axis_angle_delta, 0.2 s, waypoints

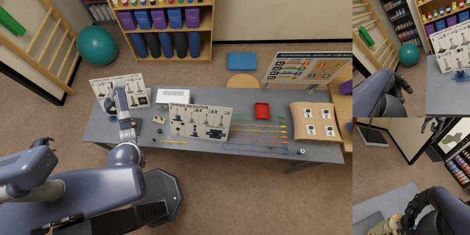R 532 -78 298, -1 0 -100, -9 100 0, 20, tips 15 28 124, 24 64 125, 6 63 125, -10 43 56, -22 42 51. L 423 333 343, 17 -26 -95, -98 0 -17, 30, tips 15 -16 124, 15 -78 125, 7 -43 74, -10 -40 66, -21 -39 59. Base. Camera -120 -440 1305, 42 0 -91, -30 -94 -14

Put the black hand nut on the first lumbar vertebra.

right position: -0.9 0.1 -0.6; rotation: -0.23 -0.13 -0.96 0.6; gripper: 0.6; thumb: 0.1 1.1 -0.2; index: -0.1 -0.7 -0.2; middle: 0.0 -0.6 -0.2; ring: 0.0 0.0 0.0; little: 0.1 -0.1 0.0
left position: 0.0 0.0 0.0; rotation: -0.87 0.37 0.31 0.1; gripper: 3.0; thumb: 0.0 0.0 0.0; middle: 0.0 0.0 0.0; ring: 0.0 0.0 0.0; little: 0.1 0.0 -0.1
base: 0.0 0.1 0.1
